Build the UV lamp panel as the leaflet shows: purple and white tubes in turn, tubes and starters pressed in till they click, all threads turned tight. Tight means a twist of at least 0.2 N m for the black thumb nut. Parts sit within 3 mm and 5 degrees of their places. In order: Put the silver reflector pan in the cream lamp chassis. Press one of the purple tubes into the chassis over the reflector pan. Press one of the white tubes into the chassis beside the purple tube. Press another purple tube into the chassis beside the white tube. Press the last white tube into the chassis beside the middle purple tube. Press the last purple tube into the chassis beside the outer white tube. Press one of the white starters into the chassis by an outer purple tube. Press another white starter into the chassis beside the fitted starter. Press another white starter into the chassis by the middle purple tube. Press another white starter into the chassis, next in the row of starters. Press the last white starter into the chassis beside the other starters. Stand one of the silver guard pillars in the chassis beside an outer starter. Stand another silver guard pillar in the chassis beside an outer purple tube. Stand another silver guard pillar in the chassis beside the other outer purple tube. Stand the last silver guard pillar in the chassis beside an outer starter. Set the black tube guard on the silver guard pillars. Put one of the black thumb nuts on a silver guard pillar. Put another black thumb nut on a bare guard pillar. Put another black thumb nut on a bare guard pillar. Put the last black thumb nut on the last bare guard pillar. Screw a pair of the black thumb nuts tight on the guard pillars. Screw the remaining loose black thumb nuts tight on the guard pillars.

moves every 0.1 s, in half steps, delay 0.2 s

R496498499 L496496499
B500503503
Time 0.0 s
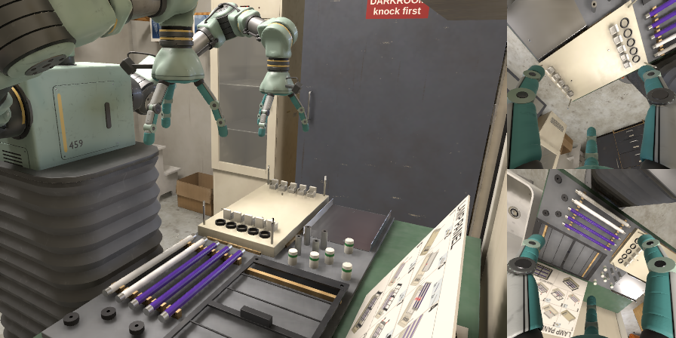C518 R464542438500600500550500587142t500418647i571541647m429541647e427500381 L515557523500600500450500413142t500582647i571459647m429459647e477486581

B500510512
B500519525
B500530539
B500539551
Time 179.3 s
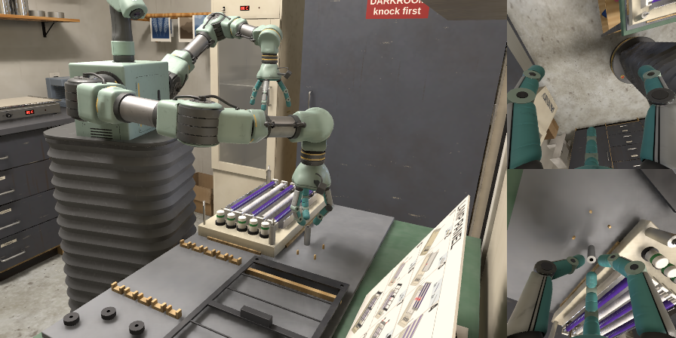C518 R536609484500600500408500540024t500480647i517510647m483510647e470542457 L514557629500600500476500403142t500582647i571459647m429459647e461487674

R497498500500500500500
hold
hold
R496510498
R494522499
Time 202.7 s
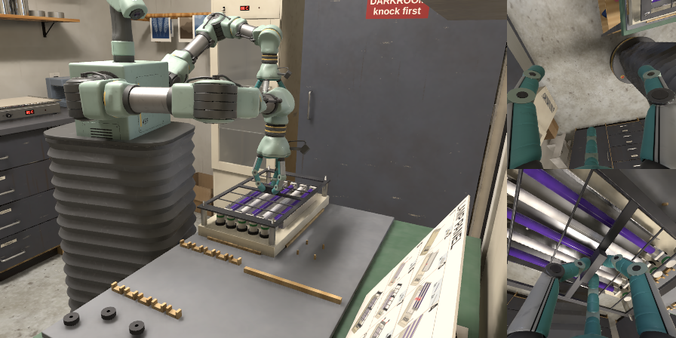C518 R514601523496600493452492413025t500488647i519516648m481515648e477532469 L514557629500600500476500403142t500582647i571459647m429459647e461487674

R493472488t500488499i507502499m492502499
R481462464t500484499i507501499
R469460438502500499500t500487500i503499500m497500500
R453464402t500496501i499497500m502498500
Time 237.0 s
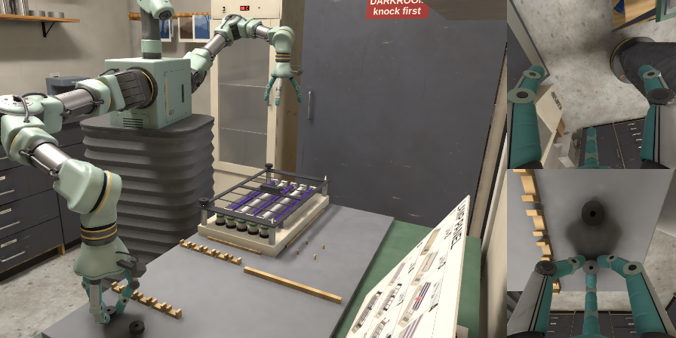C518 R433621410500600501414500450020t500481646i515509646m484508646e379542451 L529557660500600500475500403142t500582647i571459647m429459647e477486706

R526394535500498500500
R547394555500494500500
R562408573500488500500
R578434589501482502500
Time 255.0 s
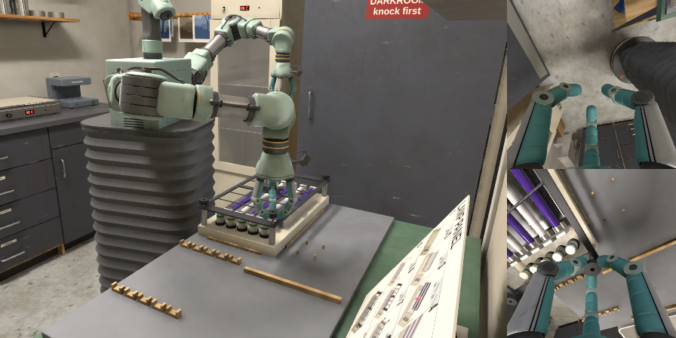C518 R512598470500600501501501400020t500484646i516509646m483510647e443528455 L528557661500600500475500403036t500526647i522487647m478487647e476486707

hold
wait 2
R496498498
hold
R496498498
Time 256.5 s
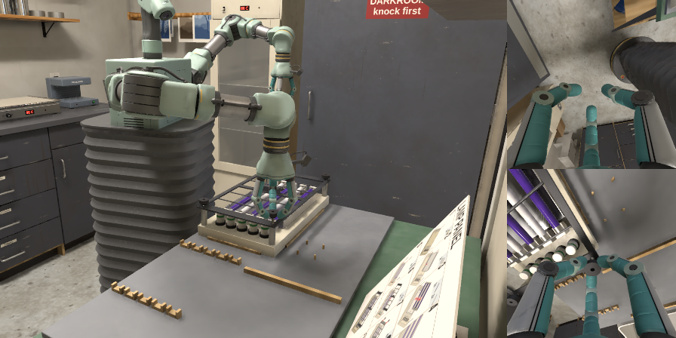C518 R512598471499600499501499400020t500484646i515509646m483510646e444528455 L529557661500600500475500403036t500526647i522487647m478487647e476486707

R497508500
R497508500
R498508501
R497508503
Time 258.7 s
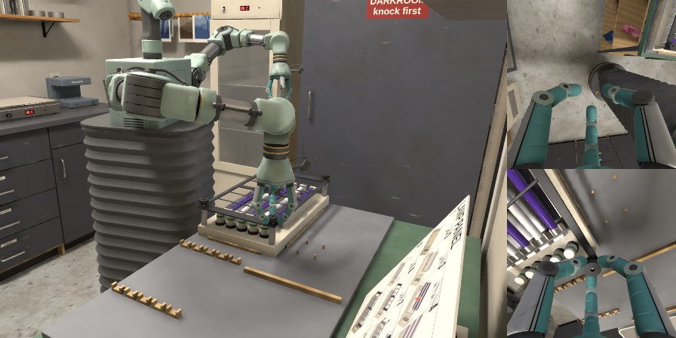C518 R512601471500600499502499400020t500484646i515509646m483510646e445529456 L529559670504595470519470407036t500526647i522487647m478487647e464503723

L507526499456460515500
Ri484493492m518491490 L510528487454462519500
L514530476452464521500
L517530460449468523500e512608511
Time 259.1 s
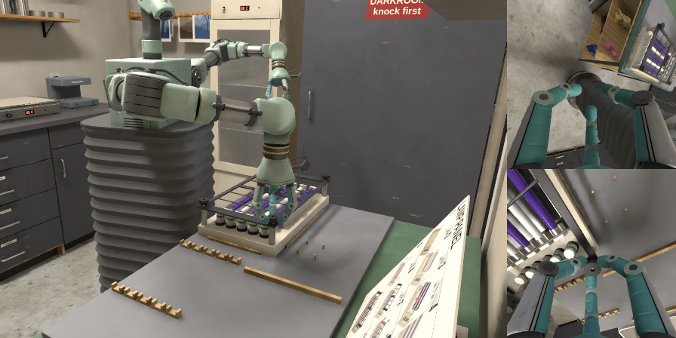C518 R512601471500600499502499400020t500484646i515509646m483510646e445529456 L530563670507585447543450425036t500526647i522487647m478487647e460518729

L521528447447470527500e524614501
L524526429447476533500e538622490
L527526413449478542500e552622475
L528524395452482552500e570620459
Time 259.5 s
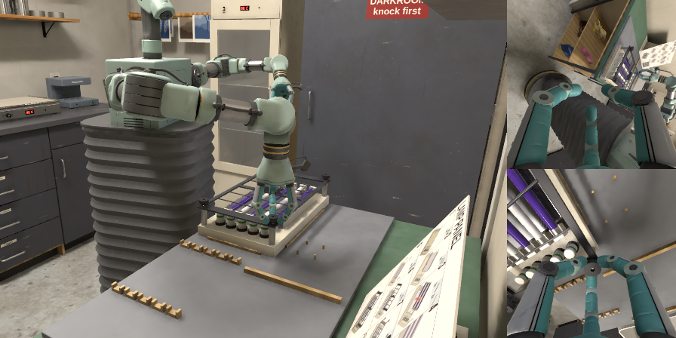C518 R512601471500600499501499400020t500484646i515509646m483510646e445529456 L534568662508565425564439454036t500526647i522487647m478487647e464537730

L526526383457486568500e583612443
L519528374468490581500e590602430
L511526367477496589500e595590417
L503520361488500593500e598576408
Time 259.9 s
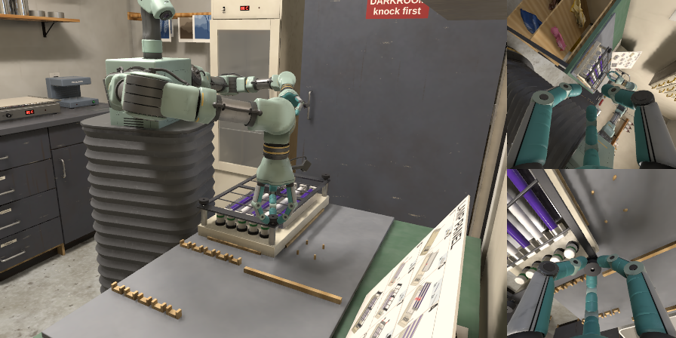C518 R512601471499600499501499400020t500484646i515509646m483510646e445529456 L539573644498543410587456478036t500526647i522487647m478487647e477557721

L498514355498506592500e597562398
L495510354509508591500e596544390
L494512360521508586500
L498518370533504582500
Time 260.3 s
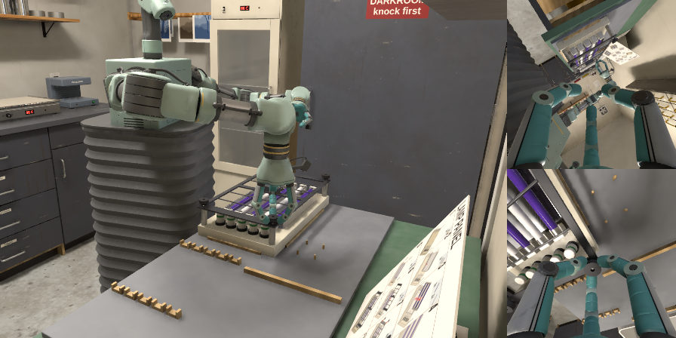C518 R512601471499600499501499400020t500484646i515509646m483510646e445529456 L540577616474528408596515478036t500526647i522487647m478487647e493569704

L499524382545500577500
L502530392552494571500
L504534401559490566500
L505536408564486559500
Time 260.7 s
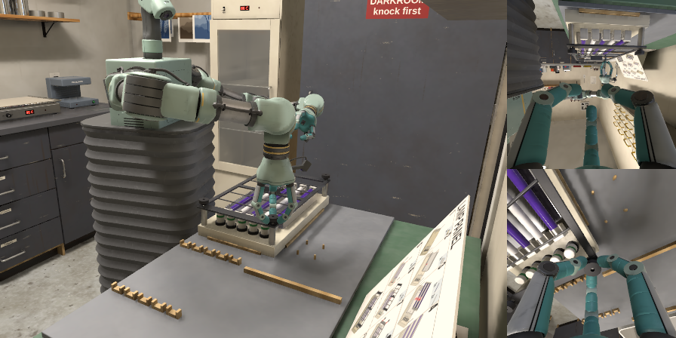C518 R512601471499600499502499400020t500484646i515509646m483510646e445529455 L539580596459531414579559483036t500526647i522487647m478487647e507569686

L506534412566482552500e550474397
L506530418569478547500e544468399
L505528424570474541500e539466399
L506524431570470536500
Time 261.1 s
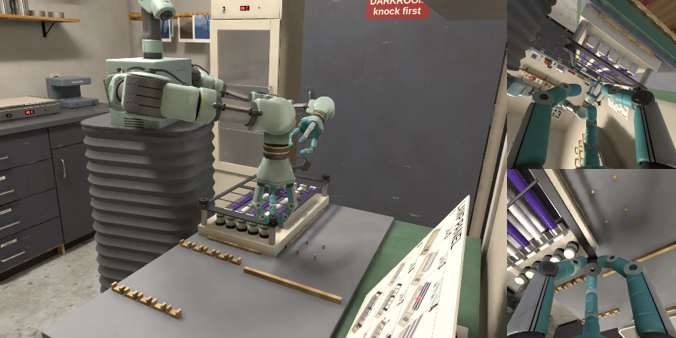C518 R512601471499600499502499400020t500484646i515509646m483510646e445529455 L540587580452546426553583517036t500526647i522487647m478487647e516565668

L507520435569466531500
L509514441569464524500
L510510448566460518500
L512506454564458512500
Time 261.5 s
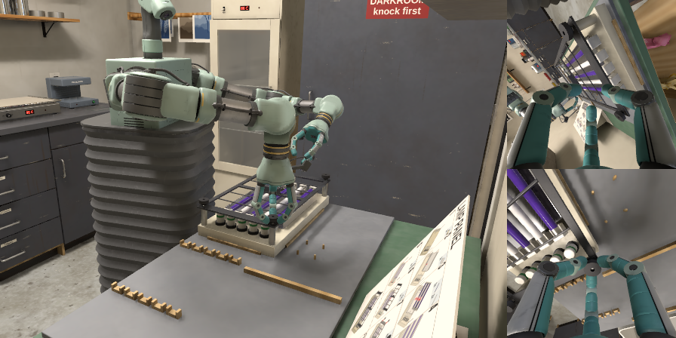C518 R512601471499600499502499400020t500484646i515509646m483510646e445528455 L542593566452566443524573564036t500526647i522487647m478487647e522557652

L514504460560456508500
L515498465558456505500
L517494470554454500500
L518488475550454495500
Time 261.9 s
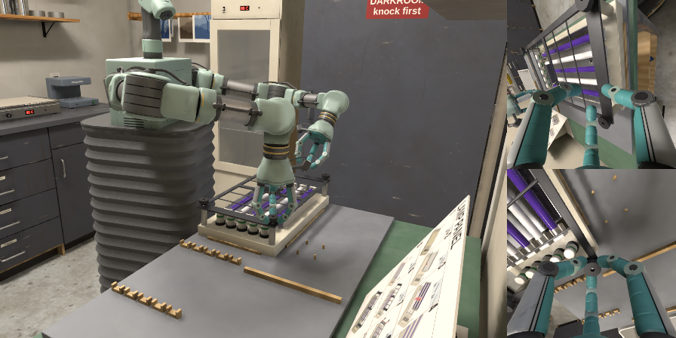C518 R512601470499600499502499400020t500484646i515509646m483510646e444528455 L545595559460582460500543590036t500526647i522487647m478487647e524548638

L519486479545454492500
L520482481540454488500
L520480484535456487500
L520476486533458483500
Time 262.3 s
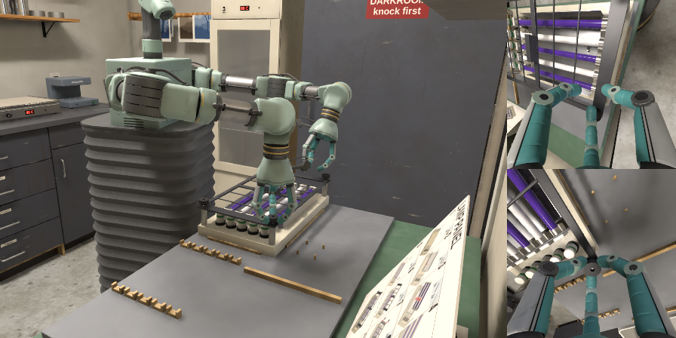C518 R512601470500600499502499400020t500484646i515509646m483510646e444528455 L549594555470592474477519595036t500526647i522487647m478487647e523540626

L518474490529460484500
L518474493526462484500
L516476495521466485500
L513476494516470485500
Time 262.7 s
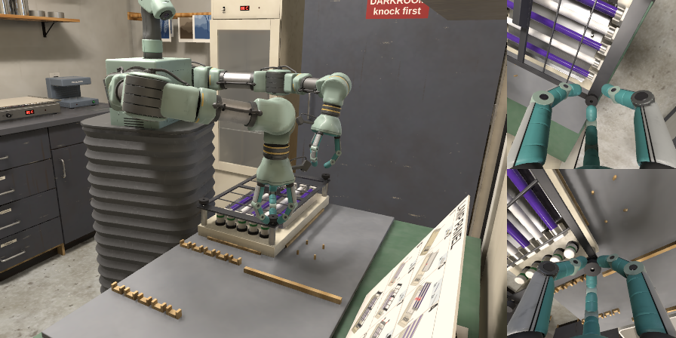C518 R512601470500600499502499400020t500484646i515509646m483510646e444528455 L553590553484598487454504589036t500526647i522487647m478487647e521533618

L510478497514474486500
L509480498510478487500
L507482499510482490500
L506486501506486492500
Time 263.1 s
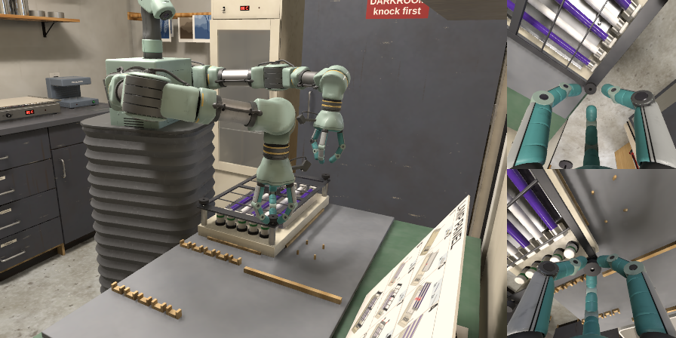C518 R512601470500600499502499400020t500484646i515509646m483510646e444528455 L557586552494600496438500579036t500526647i522487647m478487647e519529612

L503488500505490493500
Le493490482
hold
hold
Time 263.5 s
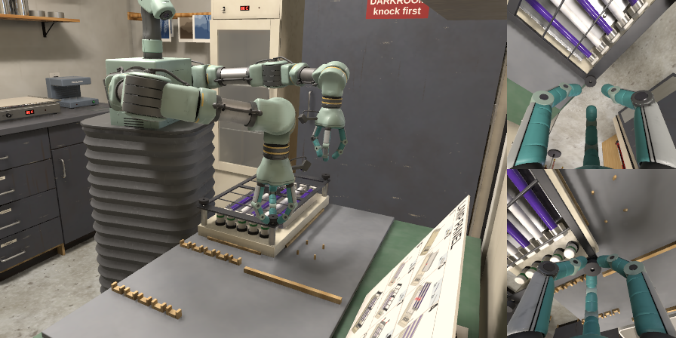C518 R512601470500600499502499400020t500484646i515509646m483510646e445528455 L558584551500600500432500573036t500526647i522487647m478487647e518527610

hold
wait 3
L495496504
hold
hold
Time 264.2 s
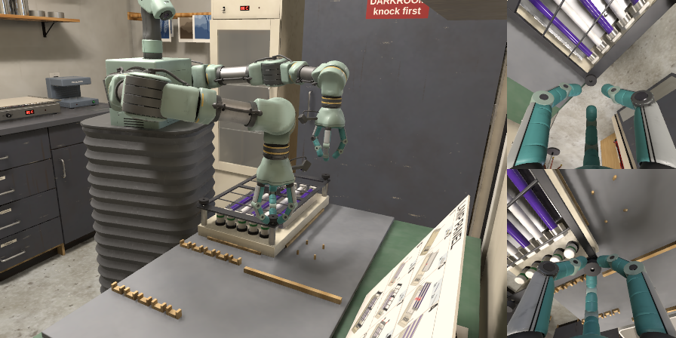C518 R512601470500600499502499400020t500484646i515509646m483510646e444529455 L558584551500600500432500573036t500526647i522487647m478487647e518526610

hold
L497510505
L497526503
L497546503
L497556500
